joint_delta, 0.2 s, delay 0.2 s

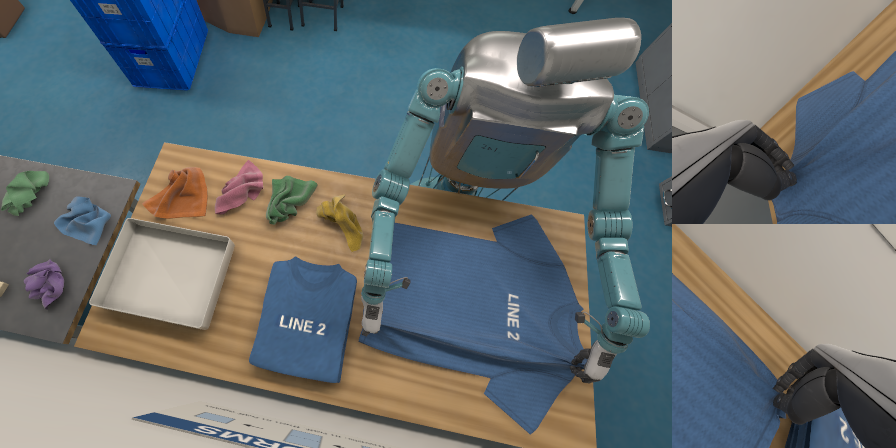R joints 52 14 -11 60 16 -66 2, 673 -288 845, -1 0 -100, 100 1 -1, 0, tips 14 45 121, 22 54 125, 3 53 123. L joints 52 17 -12 59 20 -65 2, 673 314 844, -1 0 -100, -100 0 1, 0, tips 15 -43 123, 20 -57 125, 4 -57 124. Torso joints 299. Base. Camera 816 -358 1982, -36 -8 -93, -20 98 -1

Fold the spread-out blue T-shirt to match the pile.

R509509506571500454511500t506531481i497475486m502490495 L507513508574501454514500t506465479i500525488m501512494 B500500500
